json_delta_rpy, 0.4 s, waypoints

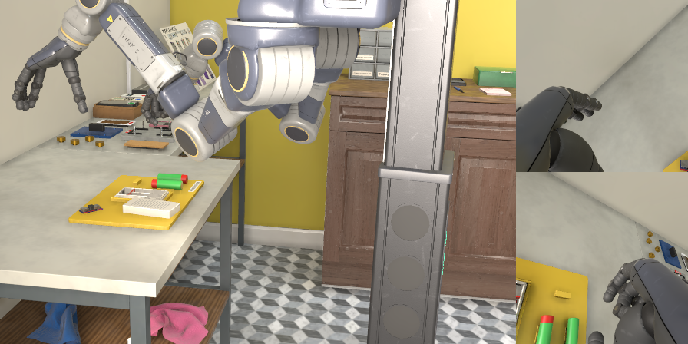R 471 -278 145, 0 0 -100, 97 -24 0, 24, tips 16 17 107, 17 69 108, 6 44 74, -10 40 66, -21 39 60. L 571 -5 238, 0 0 -100, -100 0 0, 96, tips 15 12 123, 21 -106 124, 4 -106 125, -13 -107 122, -28 -104 102. Base. Camera -172 1125 489, 27 -92 -28, -96 -29 2

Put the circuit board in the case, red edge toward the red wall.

{"right": {"position": {"x": 30.5, "y": 98.7, "z": -39.5}, "rotation": {"roll": 0.0, "pitch": 0.2, "yaw": -8.8}, "grip": 0.20, "thumb": {"thumb_x": 0.5, "thumb_y": 2.7, "thumb_z": -1.4}, "index": {"index_x": 0.1, "index_y": -3.1, "index_z": -0.1}, "middle": {"middle_x": 0.0, "middle_y": 0.0, "middle_z": 1.0}, "ring": {"ring_x": -0.3, "ring_y": 0.7, "ring_z": -0.2}, "little": {"little_x": 0.2, "little_y": 0.0, "little_z": 0.0}}, "left": {"position": {"x": 0.1, "y": 0.0, "z": -0.3}}, "base": {"forward": -0.3, "left": 0.2, "turn_left": 0.0}}
